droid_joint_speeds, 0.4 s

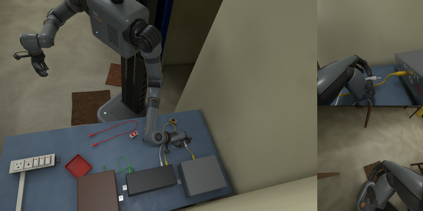R joints 12 49 -27 132 50 -110 148, 439 -192 168, 7 56 -83, -6 -82 -56, 6, tips 17 30 108, 25 62 109, 6 44 75, -13 40 67. L joints -12 10 29 81 -50 -100 139, 156 649 48, -25 57 -78, 89 -19 -42, 0, tips 17 -34 107, 25 -55 108, 6 -45 63, -14 -43 56. Torso joints 723. Base. Camera 658 653 1049, -50 -24 -83, -62 77 15

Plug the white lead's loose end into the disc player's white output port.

[0.00, 0.00, 0.00, 0.00, 0.00, 0.00, 0.00, 0.94, 0.000, 0.000, 0.000, 0.000, 0.000, 0.000, 0.000, 0.000, 0.000, 0.000, 0.000, 0.000, 0.04, 0.02, -0.01, -0.09, -0.01, 0.01, 0.04, 1.00, 0.000, 0.000, 0.000, 0.000, 0.000, 0.000, 0.000, 0.000, 0.000, 0.000, 0.000, 0.000, 0.000, 0.000, 0.000, 0.000]
